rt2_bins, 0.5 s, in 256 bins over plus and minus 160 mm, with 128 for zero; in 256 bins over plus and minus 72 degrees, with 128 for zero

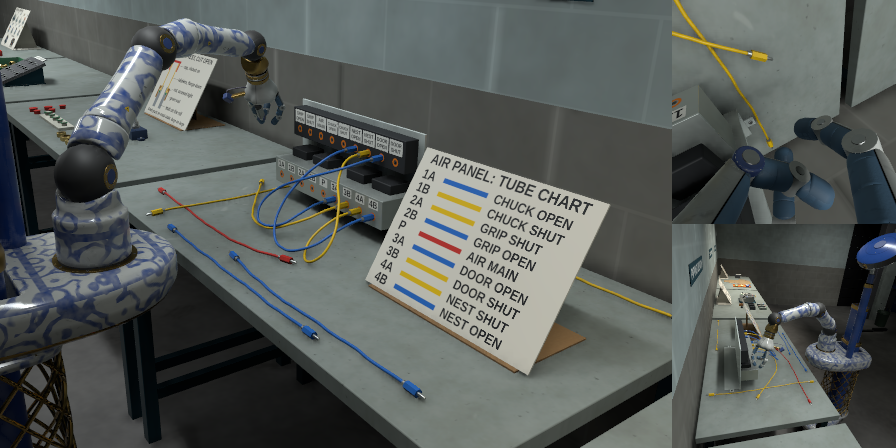R 664 369 194, 35 33 -88, 65 60 47, 29, tips 0 29 102, 17 9 146, -17 10 147. Base. Camera -276 -1269 609, 55 76 -36, 81 -58 2

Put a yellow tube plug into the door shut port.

0 128 149 34 130 125 148 204 128 128 128 128 128 128 128 128 128 128 128 128
